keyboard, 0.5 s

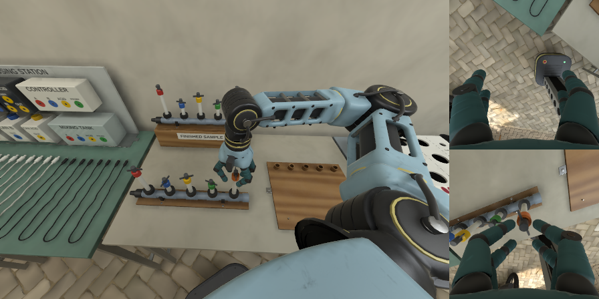R 29 385 253, -1 100 -2, 93 0 -38, 25, tips 19 -21 131, 19 21 131, -19 21 131, -19 -21 131. L -462 320 -24, 0 100 0, 87 0 49, 112, tips 19 66 131, 19 -66 131, -19 -66 131, -19 66 131. Base. Head -29 47. Camera 1388, 0 73 68, 100 0 0

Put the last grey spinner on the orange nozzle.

R> d2 r17 w1 x1
